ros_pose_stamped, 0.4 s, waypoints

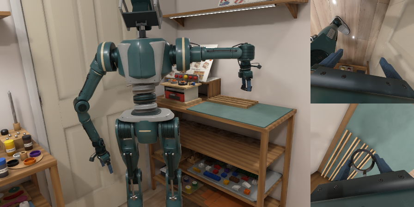R 332 -626 1001, 7 -10 -99, -99 -14 -6, 69. L 130 328 514, 14 -14 -98, 72 70 0, 110. Base. Camera -1325 -215 1387, 95 12 -28, 11 -99 -6
right_pose: {position: {x: 0.3323, y: -0.6257, z: 1.0015}, orientation: {x: 0.753, y: -0.655, z: 0.061, w: 0.014}}
right_gripper: {position: 0.0693}
left_pose: {position: {x: 0.1303, y: 0.3275, z: 0.5138}, orientation: {x: 0.387, y: 0.917, z: -0.038, w: 0.092}}
left_gripper: {position: 0.1100}
base: {forward: 0.0000, left: 0.0000, turn_left: 0.000}

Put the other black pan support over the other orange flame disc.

right_pose: {position: {x: 0.3696, y: -0.4951, z: 1.0521}, orientation: {x: 0.821, y: -0.566, z: 0.066, w: -0.027}}
right_gripper: {position: 0.0598}
left_pose: {position: {x: 0.1304, y: 0.3274, z: 0.5138}, orientation: {x: 0.387, y: 0.917, z: -0.038, w: 0.092}}
base: {forward: -0.0001, left: 0.0001, turn_left: 0.000}
